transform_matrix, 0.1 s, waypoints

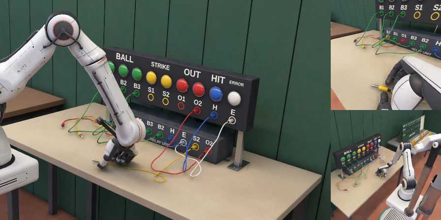R 486 -117 0, -19 49 -85, 94 34 -1, 12, tips 24 41 154, 25 89 157, 9 61 105, -14 57 94, -30 55 85. Base. Camera -699 -1235 755, 78 55 -30, 60 -80 7
matrix: -0.287 0.940 -0.185 0.486 0.801 0.342 0.491 -0.117 0.524 -0.008 -0.851 0.000; gripper: 0.012; thumb: 0.024 0.041 0.154; index: 0.025 0.089 0.157; middle: 0.009 0.061 0.105; ring: -0.014 0.057 0.094; little: -0.030 0.055 0.085
base: 0.000 0.000 0.000

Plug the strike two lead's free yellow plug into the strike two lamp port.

matrix: -0.287 0.941 -0.181 0.486 0.804 0.339 0.489 -0.117 0.522 -0.005 -0.853 -0.004; gripper: 0.008; thumb: 0.024 0.044 0.154; index: 0.025 0.084 0.156; middle: 0.008 0.062 0.106; ring: -0.014 0.057 0.092
base: 0.000 0.000 0.001
